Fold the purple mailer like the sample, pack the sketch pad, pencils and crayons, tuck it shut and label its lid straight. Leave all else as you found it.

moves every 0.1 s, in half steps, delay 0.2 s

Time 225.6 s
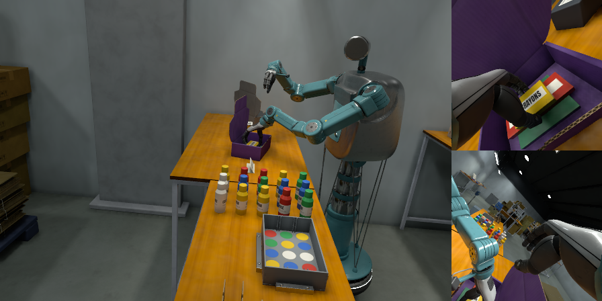C520 R564576716479582447471443423034t515522624i521571625m504571625e625594794 L549653701500600500594500466057t515489625i521418625m504417625e613611633

hold
hold
L500498500
L500494500
L499476499
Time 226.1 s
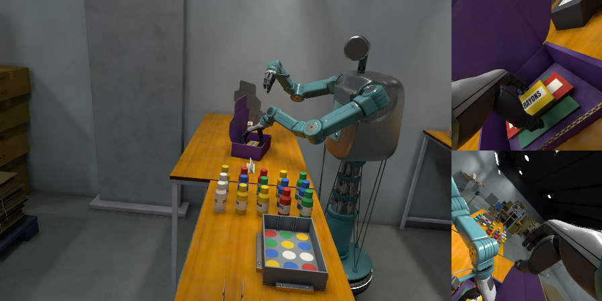C520 R564576716479582447471443423034t515522624i521571625m504571625e625593794 L549653701500600500594500466071t515496625i521410625m504410625e613611633

L501454499
L510428496
L519416494
L514442495
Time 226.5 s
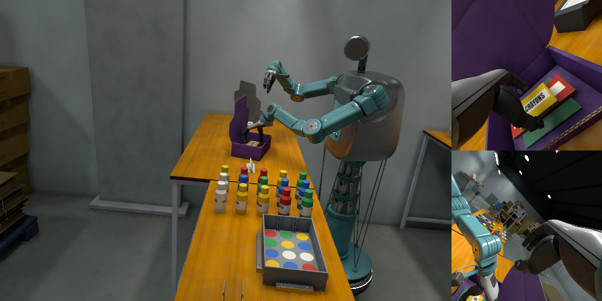C520 R564576716479582447471443423034t515522624i521571625m504571625e625593794 L549647701500600500594500466071t515496625i521410625m504410625e612609633

L506480497
L500498500
hold
hold
